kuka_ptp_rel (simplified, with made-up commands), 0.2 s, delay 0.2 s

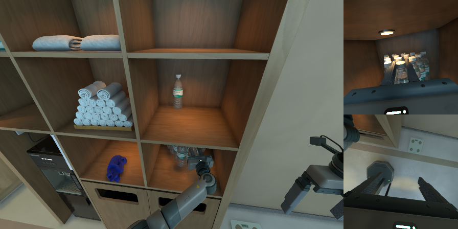R joints -21 115 20 138 -77 72 -125, 384 -385 1203, 0 0 -100, 0 -100 0, 128. L joints 31 -10 -50 74 -70 -65 79, 774 -63 1091, 97 22 3, 22 -97 0, 31. Torso joints 886. Base. Head 6 29. Camera 147 5 1638, 87 9 -48, 10 -99 0

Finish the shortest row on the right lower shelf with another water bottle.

L: PTP_REL {A1 0.18, A2 -0.13, A3 -0.03, A4 -1.16, A5 -0.39, A6 0.30, A7 1.01}
L: GRIP(23.5)
